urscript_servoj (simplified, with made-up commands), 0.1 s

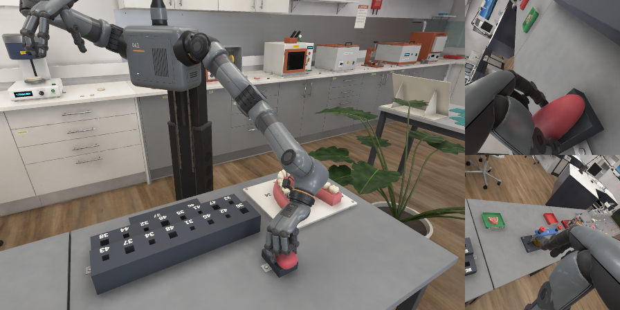R joints 106 40 -63 85 -104 94 -114, 535 67 512, 0 0 -100, 100 0 0, 96, tips 17 -13 122, 29 106 123, 6 107 125, -18 107 121. L joints 14 52 13 45 84 -55 -87, 502 685 42, 21 22 -95, -87 49 -8, 31, tips 17 -13 124, 26 -76 126, 6 -44 75, -13 -41 66. Torso joints 802. Base. Camera 1012 770 571, -82 -37 -44, -42 91 1
right: servoj([1.8551, 0.7021, -1.0984, 1.4767, -1.8236, 1.6378, -1.9967])
right: rq_move(0)
right: set_thumb([0.017, -0.013, 0.122])
right: set_index([0.029, 0.106, 0.123])
right: set_middle([0.006, 0.107, 0.125])
right: set_ring([-0.018, 0.107, 0.121])
left: servoj([0.2383, 0.9104, 0.2236, 0.7856, 1.4692, -0.9568, -1.5206])
left: rq_move(173)
left: set_thumb([0.017, -0.013, 0.124])
left: set_index([0.026, -0.076, 0.126])
left: set_middle([0.006, -0.044, 0.075])
left: set_ring([-0.013, -0.041, 0.066])
set_torso([0.802])
set_base([0.000, 0.000, 0.0000])

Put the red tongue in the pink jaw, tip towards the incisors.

right: servoj([1.8554, 0.7027, -1.0980, 1.4783, -1.8234, 1.6384, -1.9958])
left: servoj([0.2189, 0.9155, 0.2284, 0.8178, 1.4674, -0.9600, -1.4992])
left: rq_move(216)
left: set_thumb([0.017, -0.021, 0.123])
left: set_index([0.025, -0.067, 0.124])
left: set_middle([0.006, -0.044, 0.072])
left: set_ring([-0.013, -0.041, 0.063])
set_base([0.000, 0.000, -0.0001])
